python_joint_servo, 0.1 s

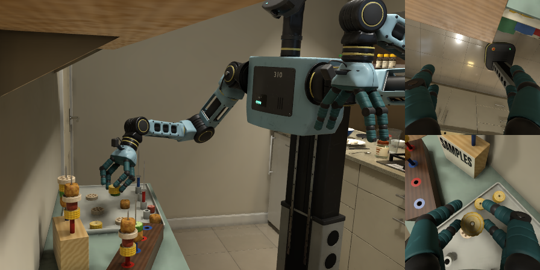R joints 10 36 -13 100 52 -63 67, 546 -240 146, 51 38 -77, 60 -80 1, 29, tips 19 -23 131, 19 23 131, -19 25 132, -19 -25 132. L joints 86 110 -57 125 -71 113 -70, 272 434 427, 0 0 -100, 0 -100 0, 112, tips 19 66 131, 19 -66 131, -19 -66 131, -19 66 131. Torso joints 873. Base. Camera 937 972 548, -50 -85 -18, -86 50 4
right.servo_j([0.175, 0.634, -0.225, 1.744, 0.915, -1.101, 1.168])
right.gripper.move(0.029)
right.move_thumb(0.019, -0.023, 0.131)
right.move_index(0.019, 0.023, 0.131)
right.move_middle(-0.019, 0.025, 0.132)
right.move_ring(-0.019, -0.025, 0.132)
left.servo_j([1.499, 1.917, -0.989, 2.186, -1.234, 1.968, -1.226])
left.gripper.move(0.112)
left.move_thumb(0.019, 0.066, 0.131)
left.move_index(0.019, -0.066, 0.131)
left.move_middle(-0.019, -0.066, 0.131)
left.move_ring(-0.019, 0.066, 0.131)
torso.move(0.873)
base.move(0.000, 0.000, 0.000)

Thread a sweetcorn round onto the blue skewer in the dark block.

right.servo_j([0.267, 0.545, -0.328, 1.808, 0.801, -1.181, 1.293])
right.move_index(0.019, 0.023, 0.132)
right.move_middle(-0.019, 0.019, 0.131)
right.move_ring(-0.019, -0.019, 0.131)
